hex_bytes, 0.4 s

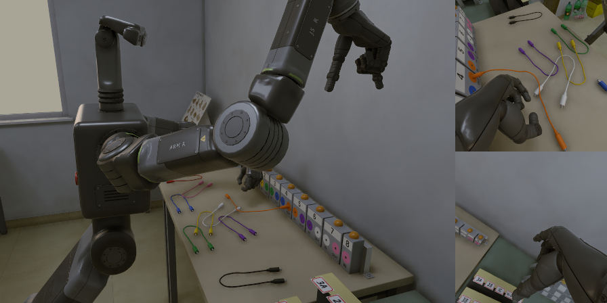R 250 82 699, 0 100 0, 94 0 33, 72, tips 15 -12 123, 15 106 124, 6 44 74, -10 40 66, -21 39 60. L 56 579 1340, -45 89 8, -27 -22 94, 12, tips 18 -27 106, 17 -66 107, 6 -43 74, -10 -40 66, -21 -39 60. Base. Camera 652, 0 30 95, 100 -1 0

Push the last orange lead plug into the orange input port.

80080080080080080040A80080080080080080080080080080080080080080080082D8E58C363973ADF0DE7800800800800800800800800800800800800800800800800800800
